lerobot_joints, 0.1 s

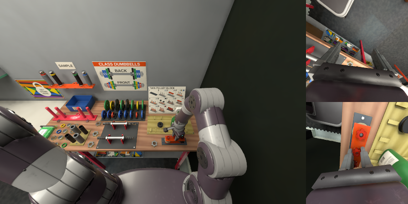R joints -4 22 30 111 0 17 72, 378 -166 826, 0 0 -100, 92 38 0, 24. L joints 64 5 19 135 0 20 -39, 166 402 903, 0 -1 -100, -42 91 0, 94. Torso joints 658. Base. Camera 23 0 1537, 71 0 -70, 0 -100 0
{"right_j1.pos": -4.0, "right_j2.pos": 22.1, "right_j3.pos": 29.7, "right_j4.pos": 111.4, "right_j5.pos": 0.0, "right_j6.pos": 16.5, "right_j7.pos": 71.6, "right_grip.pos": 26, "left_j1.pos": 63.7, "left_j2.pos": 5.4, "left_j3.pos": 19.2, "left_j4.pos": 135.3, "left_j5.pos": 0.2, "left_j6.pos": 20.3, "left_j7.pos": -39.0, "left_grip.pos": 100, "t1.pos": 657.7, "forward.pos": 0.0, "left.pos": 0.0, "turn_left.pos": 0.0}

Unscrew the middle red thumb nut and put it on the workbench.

{"right_j1.pos": -4.0, "right_j2.pos": 22.0, "right_j3.pos": 29.9, "right_j4.pos": 111.2, "right_j5.pos": 0.4, "right_j6.pos": 16.8, "right_j7.pos": 43.8, "right_grip.pos": 0, "left_j1.pos": 63.8, "left_j2.pos": 5.5, "left_j3.pos": 19.2, "left_j4.pos": 135.3, "left_j5.pos": 0.3, "left_j6.pos": 20.3, "left_j7.pos": -39.1, "left_grip.pos": 100, "t1.pos": 657.7, "forward.pos": -0.2, "left.pos": 0.0, "turn_left.pos": 0.0}
